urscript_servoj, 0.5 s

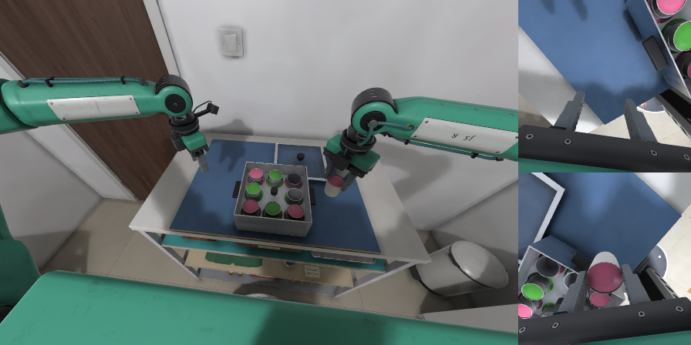R joints 102 47 -93 122 -80 90 -60, 471 -175 189, -1 0 -100, -71 -70 1, 47. L joints 112 53 -107 119 102 -84 18, 499 236 189, 1 -1 -100, -71 -71 0, 56. Torso joints 657. Base. Camera 134 9 567, 67 7 -74, 11 -99 0
servoj([1.7760, 0.8145, -1.6293, 2.1257, -1.3958, 1.5752, -1.0406]) # right
rq_move(147) # right
servoj([1.9617, 0.9282, -1.8670, 2.0720, 1.7811, -1.4649, 0.3115]) # left
rq_move(126) # left
set_torso([0.657])
set_base([0.000, 0.000, 0.0000])

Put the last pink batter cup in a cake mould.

servoj([1.7369, 0.5397, -1.6350, 1.8316, -1.4241, 1.5524, -1.0621]) # right
rq_move(154) # right
servoj([2.0135, 1.1748, -1.8934, 2.1356, 1.7582, -1.5480, 0.1442]) # left
set_base([0.000, 0.000, 0.0006])
